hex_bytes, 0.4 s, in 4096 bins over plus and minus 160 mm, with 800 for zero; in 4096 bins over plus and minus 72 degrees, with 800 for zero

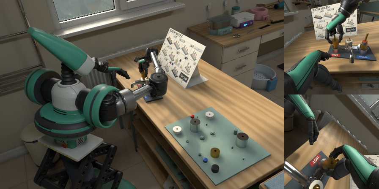R -67 840 1420, -1 100 -1, -48 0 88, 34, tips 14 21 124, 23 71 125, 7 70 125, -10 41 57, -22 41 51. L -217 853 1362, 36 89 -29, -70 5 -72, 96, tips 15 12 123, 21 -106 124, 4 -106 125, -13 -107 122, -28 -104 102. Base. Camera 927, -6 58 81, 100 10 0

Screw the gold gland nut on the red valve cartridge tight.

80C8048017F9809C65CEB80C83F7EC8007E57F67FA7E37EF7F480E7F4800800800800800800800800800000800800800800800800800800800800800800800800800800800800
